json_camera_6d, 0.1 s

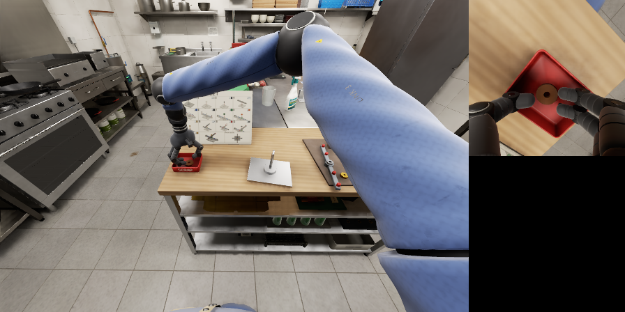R -231 22 789, 0 76 65, -81 38 -44, 36, tips 0 -31 159, 15 27 160, -15 28 160. Base. Camera 1409, 0 -76 -65
{"arm": {"position": [-0.231, 0.022, 0.789], "rotation": [0.586, 0.525, -0.617, -0.810, 0.381, -0.445], "gripper": 0.036, "thumb": [0.000, -0.031, 0.159], "index": [0.015, 0.027, 0.160], "middle": [-0.015, 0.028, 0.160]}, "base": [0.000, 0.000, 0.000]}

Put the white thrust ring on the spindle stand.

{"arm": {"position": [-0.230, -0.008, 0.764], "rotation": [0.586, 0.524, -0.618, -0.810, 0.381, -0.445], "gripper": 0.036, "thumb": [0.000, -0.030, 0.159], "index": [0.015, 0.028, 0.160], "middle": [-0.015, 0.028, 0.160]}, "base": [0.000, 0.000, 0.000]}
